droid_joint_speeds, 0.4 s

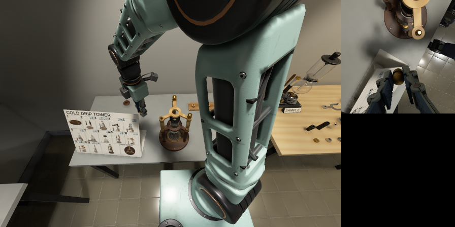R joints -37 15 1 115 0 49 88, 361 253 1081, 0 0 -100, -77 -64 0, 21. Torso joints 449. Base. Camera -8 133 1575, 58 -2 -82, -4 -100 0

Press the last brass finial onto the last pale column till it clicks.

[0.00, 0.00, 0.00, 0.00, 0.00, 0.00, 0.00, 0.93, 0.000, -0.009, -0.130, 0.000]
